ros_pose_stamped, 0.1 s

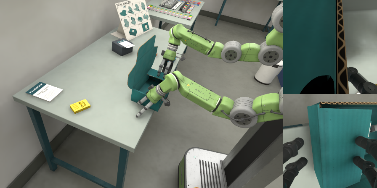R 536 -222 880, 9 38 -92, 24 89 39, 80, tips 18 -48 147, 18 48 147, -18 47 147, -18 -48 147. L 620 -8 814, 48 -19 -85, 32 95 -3, 126, tips 18 101 130, 18 -107 124, -18 -4 145, -18 16 142. Base. Camera 597 739 1506, 4 -76 -65, -98 -17 13
right_pose: {position: {x: 0.5360, y: -0.2222, z: 0.8800}, orientation: {x: 0.130, y: 0.971, z: 0.200, w: 0.022}}
right_gripper: {position: 0.0797}
right_thumb: {thumb_x: 0.0183, thumb_y: -0.0480, thumb_z: 0.1467}
right_index: {index_x: 0.0184, index_y: 0.0477, index_z: 0.1467}
right_middle: {middle_x: -0.0184, middle_y: 0.0474, middle_z: 0.1467}
right_ring: {ring_x: -0.0184, ring_y: -0.0475, ring_z: 0.1465}
left_pose: {position: {x: 0.6200, y: -0.0080, z: 0.8137}, orientation: {x: 0.152, y: 0.950, z: -0.060, w: 0.264}}
left_gripper: {position: 0.1261}
left_thumb: {thumb_x: 0.0184, thumb_y: 0.1014, thumb_z: 0.1303}
left_index: {index_x: 0.0184, index_y: -0.1074, index_z: 0.1244}
left_middle: {middle_x: -0.0184, middle_y: -0.0041, middle_z: 0.1446}
left_ring: {ring_x: -0.0184, ring_y: 0.0158, ring_z: 0.1417}
base: {forward: 0.0000, left: 0.0000, turn_left: 0.000}

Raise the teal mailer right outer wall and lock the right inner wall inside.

right_pose: {position: {x: 0.5394, y: -0.2178, z: 0.8735}, orientation: {x: 0.132, y: 0.979, z: 0.153, w: 0.017}}
right_gripper: {position: 0.0802}
right_index: {index_x: 0.0184, index_y: 0.0480, index_z: 0.1468}
right_middle: {middle_x: -0.0184, middle_y: 0.0478, middle_z: 0.1463}
right_ring: {ring_x: -0.0184, ring_y: -0.0472, ring_z: 0.1463}
left_pose: {position: {x: 0.6167, y: -0.0080, z: 0.7910}, orientation: {x: 0.149, y: 0.948, z: -0.057, w: 0.274}}
left_index: {index_x: 0.0184, index_y: -0.1072, index_z: 0.1246}
left_middle: {middle_x: -0.0184, middle_y: 0.0073, middle_z: 0.1395}
left_ring: {ring_x: -0.0184, ring_y: 0.0027, ring_z: 0.1377}
base: {forward: 0.0000, left: 0.0001, turn_left: 0.000}
